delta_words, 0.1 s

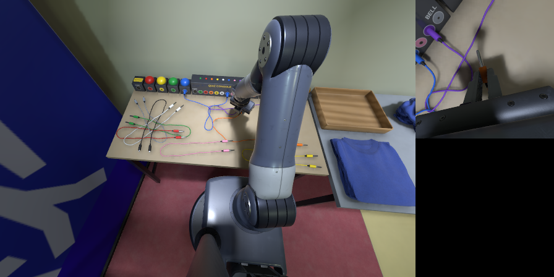R 185 662 523, 20 94 28, 79 1 -61, 12. Base. Head 5 62. Camera 729, 0 88 47, 100 0 0

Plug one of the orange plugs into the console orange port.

R left 57 up 1 away 23 ccw 10 close 12 B500500500
